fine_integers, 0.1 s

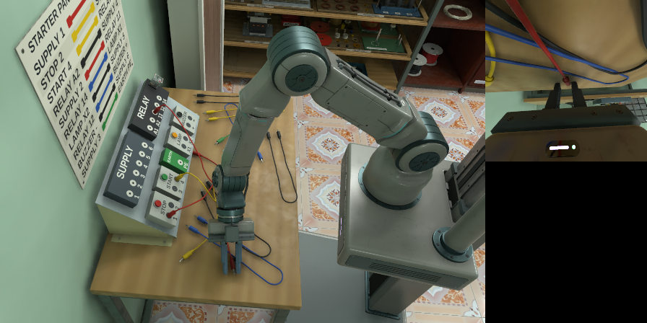R 421 276 817, -21 70 -68, -96 -28 0, 21. Base. Camera 366 653 1692, 9 -63 -77, -98 -20 6
42059,27581,81740,-20067,15024,8765,2086,0,0,0

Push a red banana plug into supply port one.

42425,26613,83326,-20074,15015,8764,2085,-1,0,1
